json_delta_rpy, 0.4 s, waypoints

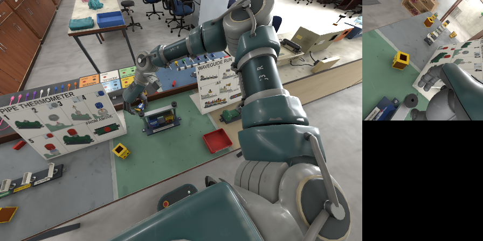R 525 7 201, 0 0 -100, -13 99 0, 43, tips 15 18 124, 23 76 125, 7 76 125, -10 40 66, -21 39 60. Base. Head -24 57. Camera 118 -32 657, 49 -22 -84, -41 -91 0

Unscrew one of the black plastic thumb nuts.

{"arm": {"position": {"x": -0.1, "y": 0.0, "z": -27.6}, "rotation": {"roll": 0.2, "pitch": -0.1, "yaw": -10.4}, "grip": 0.45, "thumb": {"thumb_x": 0.1, "thumb_y": -0.3, "thumb_z": 0.0}, "index": {"index_x": 0.0, "index_y": 0.2, "index_z": 0.0}, "middle": {"middle_x": 0.0, "middle_y": 0.2, "middle_z": 0.0}, "ring": {"ring_x": -0.7, "ring_y": -0.5, "ring_z": -0.1}, "little": {"little_x": 0.6, "little_y": 0.0, "little_z": -0.8}}, "base": {"forward": -0.2, "left": 0.2, "turn_left": 0.0}}
